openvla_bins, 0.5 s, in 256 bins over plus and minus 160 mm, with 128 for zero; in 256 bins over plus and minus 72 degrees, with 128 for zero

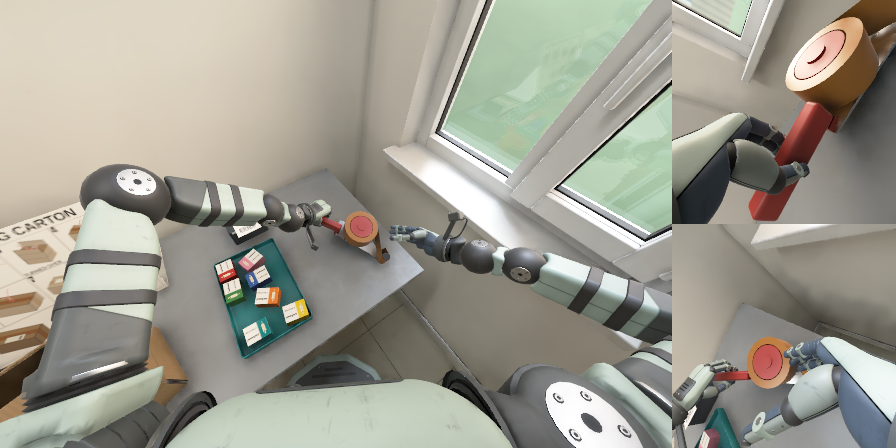R 156 25 604, -97 -7 24, 25 -20 95, 81, tips 12 -11 103, 18 90 104, 3 89 106, -10 90 102. L -46 -12 737, -4 34 94, -67 69 -28, 15, tips 17 -25 104, 18 -54 106, 5 -50 105, -10 -46 102. Base. Head -4 54. Camera 668, 0 -59 -81

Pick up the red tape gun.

127 133 134 128 128 128 255 128 128 128 128 128 128 128 128 128 128 128 128 132 116 109 153 146 149 1 127 129 128 128 128 128 128 128 128 128 128 128 128 128 128 128 128
